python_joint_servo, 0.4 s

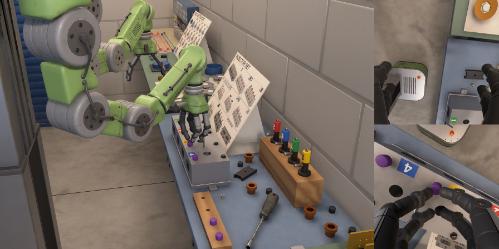R joints -45 4 46 63 118 150 43, 408 129 118, 0 1 -100, -49 87 1, 7, tips 18 -12 146, 18 12 146, -18 13 146, -18 -11 147. L joints 60 -11 85 43 111 158 -124, 295 570 200, 0 0 -100, 100 9 0, 126, tips 18 74 147, 18 -74 147, -18 -74 147, -18 74 147. Torso joints 739. Base. Camera 185 -1029 682, 16 90 -41, 98 -18 -2
right.servo_j([-0.781, 0.075, 0.810, 1.105, 2.065, 2.621, 0.758])
right.gripper.move(0.007)
right.move_thumb(0.018, -0.012, 0.146)
right.move_index(0.018, 0.012, 0.146)
right.move_middle(-0.018, 0.013, 0.146)
right.move_ring(-0.018, -0.011, 0.147)
left.servo_j([1.050, -0.200, 1.487, 0.751, 1.937, 2.766, -2.169])
left.gripper.move(0.126)
left.move_thumb(0.018, 0.074, 0.147)
left.move_index(0.018, -0.074, 0.147)
left.move_middle(-0.018, -0.074, 0.147)
left.move_ring(-0.018, 0.074, 0.147)
torso.move(0.739)
base.move(0.000, 0.000, 0.000)

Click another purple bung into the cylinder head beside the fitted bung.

right.servo_j([-0.784, 0.083, 0.778, 1.117, 2.087, 2.595, 0.781])
right.move_index(0.018, 0.011, 0.146)
right.move_middle(-0.018, 0.013, 0.147)
right.move_ring(-0.018, -0.012, 0.147)
